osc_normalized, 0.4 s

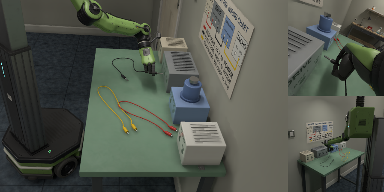R 304 -632 79, 10 -24 -97, -68 -73 11, 2, tips 18 34 106, 18 57 108, 6 45 63, -10 43 56. Base. Camera -661 -1378 857, 62 51 -60, 68 -73 9

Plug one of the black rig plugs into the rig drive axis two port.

[0.000, 0.002, -0.155, 0.000, 0.000, 0.000, 1.00, 0.000, 0.000, 0.000, 0.000, 0.000, 0.000, 0.000, 0.000, 0.000, 0.000, 0.000, 0.000, 0.000, 0.000, 0.000]
